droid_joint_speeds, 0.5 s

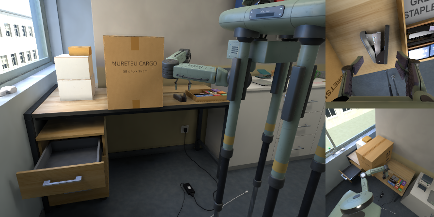R joints -46 92 81 96 -93 -99 157, 754 -19 846, 0 0 -100, -46 -89 0, 83. Torso joints 598. Base. Camera -483 786 1194, 84 -44 -33, -45 -89 2

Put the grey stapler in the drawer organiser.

[0.00, 0.00, 0.00, 0.00, 0.00, 0.00, 0.00, 0.31, 0.000, -0.043, 0.054, -0.027]
